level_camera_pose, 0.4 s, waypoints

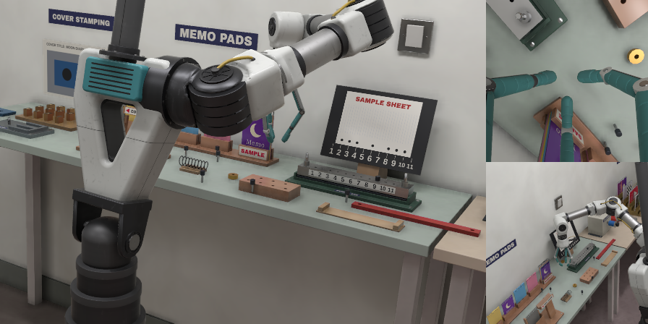R 117 424 1758, 0 100 0, -99 0 13, 30, tips 0 -22 200, 18 11 200, -19 11 200. Base. Camera 530, 2 27 96, 100 -7 0
R529606689500600500401500513030t500500500i500500500m500500500 B500500500

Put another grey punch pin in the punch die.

R491617712500600500400500490030
